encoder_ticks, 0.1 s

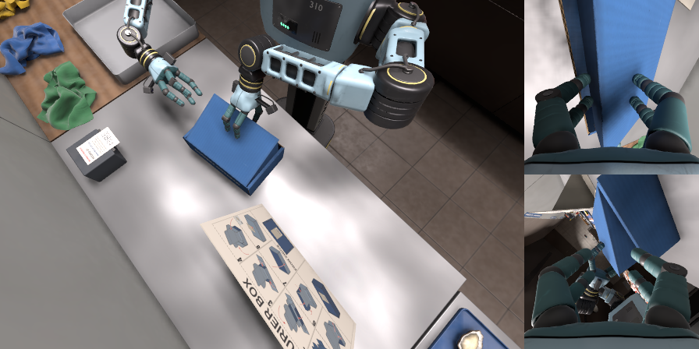R joints 72 82 -85 109 -22 53 -55, 439 -185 968, 13 94 -32, -61 -18 -77, 51, tips 19 -34 131, 19 34 131, -19 34 131, -19 -34 131. L joints 110 19 -101 116 -100 79 93, 425 -9 944, 42 -4 -91, 90 -9 42, 54, tips 18 35 131, 19 -35 131, -19 -36 131, -19 35 131. Torso joints 628. Base. Camera 680 253 1577, -24 -19 -95, -55 83 -2
2870,2983,1084,3291,1803,2655,1427,51,19,-34,131,19,34,131,-19,34,131,-19,-34,131,3295,2267,897,3373,906,2943,3111,54,18,35,131,19,-35,131,-19,-36,131,-19,35,131,628,0,0,2048

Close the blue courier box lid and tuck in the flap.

2883,3013,1085,3314,1733,2574,1504,51,19,-34,131,19,34,132,-19,33,131,-19,-34,131,3291,2270,896,3420,905,2949,3154,51,18,34,132,19,-32,131,-19,-33,131,-19,34,131,628,0,0,2048
